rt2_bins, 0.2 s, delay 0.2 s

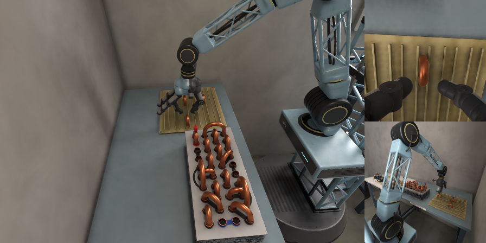R 646 -89 79, 6 1 -100, 100 1 6, 33, tips 0 -29 175, 30 124 157, 0 27 178, -30 124 157. Base. Camera 684 685 694, -1 -75 -66, -100 6 -5

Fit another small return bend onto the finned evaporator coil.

0 128 128 127 128 128 128 198 128 128 128 128 128 128 128 128 128 128 128 128 128 128 128
